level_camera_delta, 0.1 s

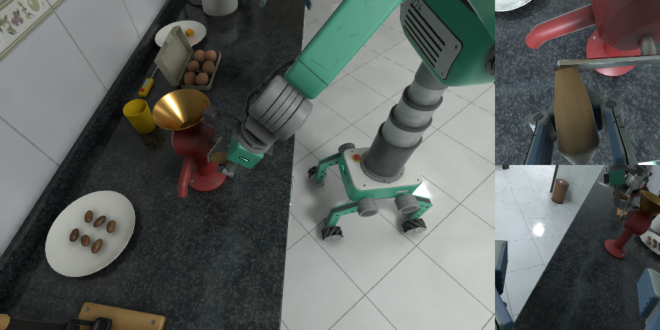R 79 379 786, -1 30 -96, -99 -16 -3, 116. L -91 474 314, -54 84 8, 15 0 99, 0. Camera 638, -7 83 56, 100 8 0

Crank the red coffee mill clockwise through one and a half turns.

R501499500500500500500 L507473542500500496500
